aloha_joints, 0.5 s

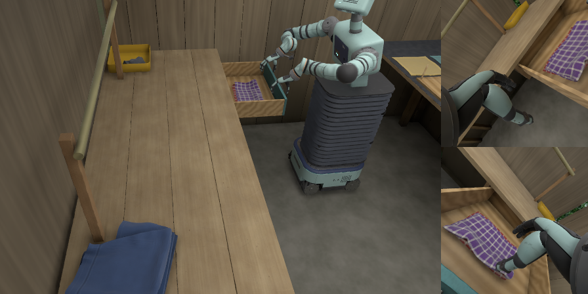R joints 52 53 -45 130 60 -108 103, 497 -148 849, 14 1 -99, 99 4 14, 66, tips 13 0 105, 18 79 105, 3 79 106. L joints 99 71 -93 127 65 -70 104, 508 149 878, 7 -1 -100, -98 20 -7, 66, tips 13 0 105, 17 -79 106, 3 -79 105. Torso joints 170. Base. Camera 1121 1729 1893, -14 -74 -66, -99 15 4
[1.733, 1.231, -1.622, 2.224, 1.128, -1.221, 1.816, 0.82, 0.013, 0.000, 0.105, 0.017, -0.079, 0.106, 0.003, -0.079, 0.105, 0.913, 0.928, -0.777, 2.271, 1.049, -1.884, 1.798, 0.82, 0.013, 0.000, 0.105, 0.018, 0.079, 0.105, 0.003, 0.079, 0.106, 0.170, 0.000, 0.000, 0.000]

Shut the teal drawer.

[1.733, 1.220, -1.623, 2.212, 1.133, -1.220, 1.812, 0.82, 0.013, 0.001, 0.105, 0.018, -0.079, 0.105, 0.003, -0.078, 0.106, 0.911, 0.931, -0.775, 2.261, 1.045, -1.868, 1.786, 0.83, 0.013, -0.001, 0.105, 0.018, 0.078, 0.105, 0.003, 0.078, 0.105, 0.170, -0.036, 0.050, 0.001]
